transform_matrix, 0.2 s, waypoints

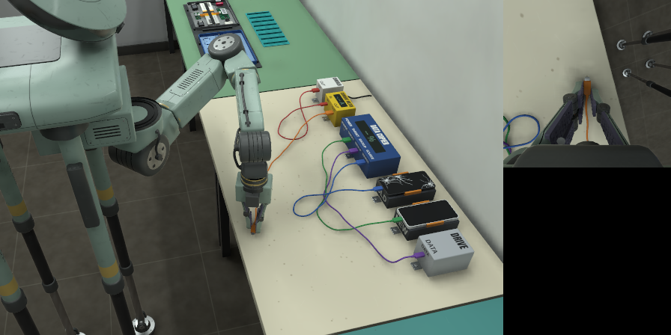R 477 -141 17, 0 0 -100, -94 34 0, 11. Base. Camera 256 -994 972, 18 73 -66, 97 -24 0
matrix: -0.344 -0.939 0.000 0.477 -0.939 0.344 0.000 -0.141 0.000 0.000 -1.000 0.017; gripper: 0.011
base: 0.000 0.000 0.000

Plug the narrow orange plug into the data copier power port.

matrix: -0.337 -0.941 0.005 0.478 -0.941 0.337 -0.001 -0.141 -0.001 -0.005 -1.000 0.021; gripper: 0.000
